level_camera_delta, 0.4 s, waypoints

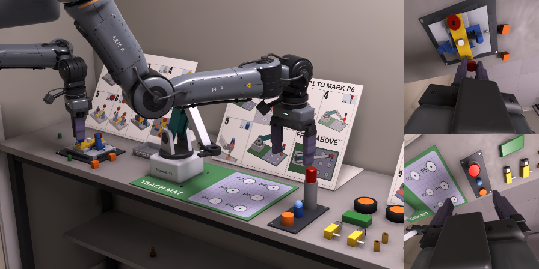R 207 569 1478, 0 100 0, 63 0 -77, 94. L -402 651 1904, 0 100 1, 44 0 -90, 24. Base. Camera 732, -1 33 94, 100 3 0

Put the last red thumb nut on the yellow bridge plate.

R500500500 L498494514499440500476 B500500500
